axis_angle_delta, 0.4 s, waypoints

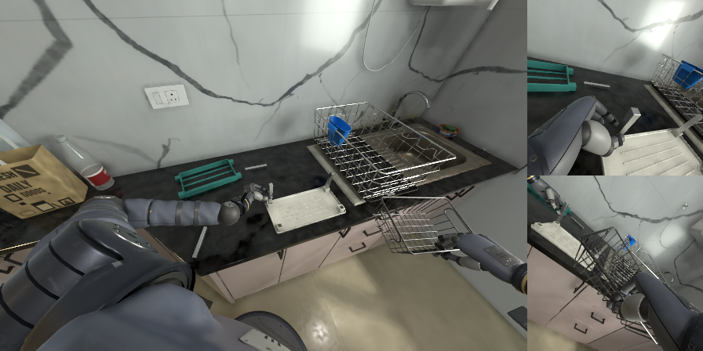R 512 -276 362, 25 14 -96, 67 69 28, 0, tips 14 51 122, 21 47 124, 4 52 126, -12 47 120, -27 52 109. L 518 251 271, 62 -57 -54, -66 -75 3, 3, tips 15 -33 124, 16 -58 126, 7 -45 63, -10 -43 56, -22 -41 52. Base. Head 30 46. Camera 120 41 845, 60 35 -72, 51 -86 0

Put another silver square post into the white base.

right position: 0.0 0.0 0.0; rotation: 0.66 -0.75 0.00 0.2; thumb: 0.3 1.1 -0.5; index: 0.0 -0.4 -0.1; middle: 0.0 -0.4 -0.2; ring: 0.0 -0.1 0.0; little: 0.0 0.0 0.0
left position: -0.1 0.0 -1.0; gripper: 0.0; thumb: 0.0 -0.8 -0.2; index: 0.1 0.8 -0.2; middle: 0.0 0.0 0.0; ring: 0.0 0.1 0.0; little: 0.0 0.0 0.0
base: 0.0 0.0 0.0
head: -0.1 0.0
